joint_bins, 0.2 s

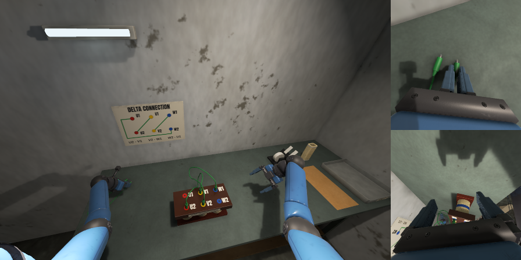R joints 20 42 58 36 -108 -134, 639 -287 150, 3 58 -81, -83 -44 -34, 94. L joints 39 35 46 32 -65 113, 627 521 18, 54 -17 -82, -31 -95 0, 13. Torso joints 695. Base. Camera 117 9 839, 82 9 -56, 11 -99 0

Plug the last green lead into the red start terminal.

128 128 128 128 128 128 255 128 127 129 128 128 128 0 128 128 128 128
